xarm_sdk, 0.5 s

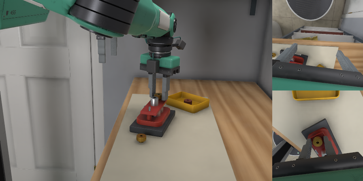R 494 80 85, 0 0 -100, 91 -41 0, 34. L 313 151 181, 0 0 -100, 0 100 0, 110. Camera 621 -777 382, -21 93 -31, 97 23 1
right.set_servo_cartesian([493.8, 79.5, 84.9, 179.8, -0.2, 65.5])
right.set_gripper_position(259)
left.set_servo_cartesian([312.9, 150.9, 181.2, -180.0, -0.1, -180.0])
left.set_gripper_position(850)

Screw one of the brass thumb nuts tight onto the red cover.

right.set_servo_cartesian([494.4, 79.4, 84.8, 180.0, -0.1, 128.5])
left.set_servo_cartesian([313.0, 150.8, 181.3, -180.0, -0.1, -180.0])
